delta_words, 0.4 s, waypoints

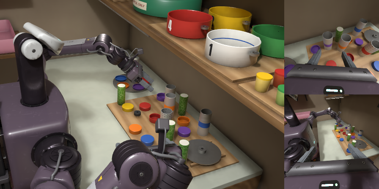R 30 500 621, -21 36 91, 98 0 22, 110. L 75 694 1302, 76 65 -2, -3 1 -100, 69. Base. Camera 827, 3 50 87, 100 -5 0

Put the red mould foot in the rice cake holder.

R right 1 near 1 tipaway 0 L right 25 down 79 near 103 cw 3 tipleft 5 B500500500
